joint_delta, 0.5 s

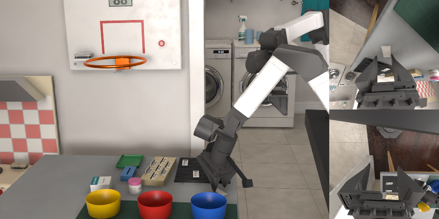R joints 44 19 86 77 89 42, 267 -59 200, -3 -2 -100, -3 100 -2, 75. L joints 8 34 111 13 70 -31, 464 208 15, 30 -39 -87, 69 72 -8, 38. Camera 335 1395 603, 23 -93 -27, -97 -24 -3

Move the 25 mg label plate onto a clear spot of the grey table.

L507469503520509520528
